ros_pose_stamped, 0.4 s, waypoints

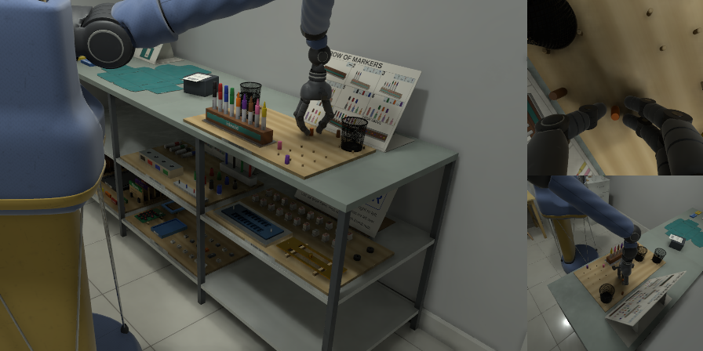R 416 -862 842, 0 0 -100, -11 99 0, 26, tips 0 -25 176, 15 23 178, -15 23 178. Base. Camera -1261 -479 1462, 90 -11 -43, -11 -99 4
pose: {position: {x: 0.4164, y: -0.8616, z: 0.8425}, orientation: {x: 0.056, y: -0.998, z: -0.001, w: 0.002}}
gripper: {position: 0.0255}
thumb: {thumb_x: 0.0000, thumb_y: -0.0247, thumb_z: 0.1764}
index: {index_x: 0.0152, index_y: 0.0235, index_z: 0.1778}
middle: {middle_x: -0.0152, middle_y: 0.0232, middle_z: 0.1777}
base: {forward: 0.0000, left: 0.0000, turn_left: 0.000}

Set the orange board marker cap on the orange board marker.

pose: {position: {x: 0.4159, y: -0.8614, z: 0.8426}, orientation: {x: 0.056, y: -0.998, z: -0.001, w: 0.002}}
gripper: {position: 0.0201}
thumb: {thumb_x: 0.0000, thumb_y: -0.0203, thumb_z: 0.1776}
index: {index_x: 0.0152, index_y: 0.0231, index_z: 0.1778}
middle: {middle_x: -0.0152, middle_y: 0.0198, middle_z: 0.1787}
